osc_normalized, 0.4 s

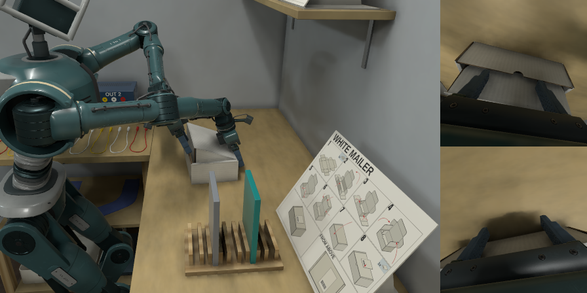R 608 94 38, 34 -1 -94, -2 -100 1, 100. L 421 101 101, 41 -2 -91, 1 100 -2, 90. Base. Camera 294 -1061 664, 19 88 -44, 98 -20 2

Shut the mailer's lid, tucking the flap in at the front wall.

[0.000, 0.000, 0.000, 0.000, 0.000, 0.000, -0.81, -0.112, 0.004, 0.223, 0.006, -0.002, -0.021, -0.64, 0.000, 0.000, 0.000]
